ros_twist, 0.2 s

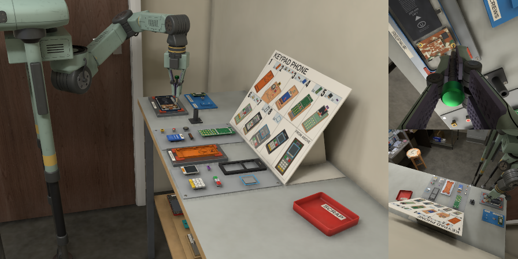R 578 -159 933, 0 0 -100, 80 -60 0, 6. Base. Camera 32 -1436 1420, 40 81 -42, 90 -43 3

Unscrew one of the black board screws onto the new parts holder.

twist: {linear: {x: 0.008, y: -0.005, z: 0.000}, angular: {x: -0.01, y: -0.03, z: 1.06}}
gripper: {position: 0.000}
cmd_vel: {linear: {x: 0.000, y: 0.000}, angular: {z: 0.00}}
